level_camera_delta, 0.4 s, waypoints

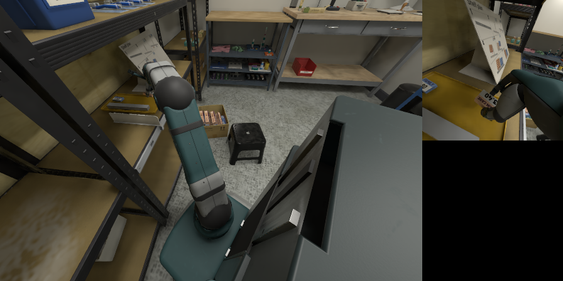R -357 428 745, -51 86 5, 11 0 99, 18, tips 15 23 124, 16 68 125, 6 44 63. Base. Head -54 49. Camera 1129, 0 75 66, 100 0 0

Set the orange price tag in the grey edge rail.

R500500500500500499485t501511498i501489497m500500500 B454500499 E501500
